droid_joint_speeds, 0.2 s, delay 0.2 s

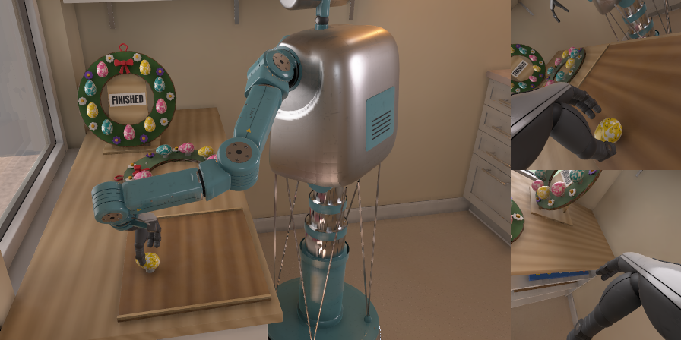R joints 30 17 -14 134 13 -115 24, 442 -203 202, 0 0 -100, 100 0 0, 96, tips 15 -12 123, 21 106 124, 4 106 125. L joints -37 51 59 64 95 -101 -113, 124 635 65, 0 0 -100, -50 86 0, 55, tips 15 -12 125, 24 -82 126, 6 -81 126. Torso joints 332. Base. Camera -644 1142 719, 58 -69 -44, -77 -64 -1

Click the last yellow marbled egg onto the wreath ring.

[0.00, 0.00, 0.00, 0.00, 0.00, 0.00, 0.00, 0.00, 0.000, 0.000, 0.000, 0.000, 0.000, 0.000, 0.000, 0.000, 0.000, 0.05, 0.00, -0.06, -0.05, -0.02, 0.03, -0.04, 0.58, 0.000, -0.011, 0.000, 0.000, 0.020, 0.000, 0.000, 0.019, 0.000, 0.000, 0.000, 0.000, 0.00]
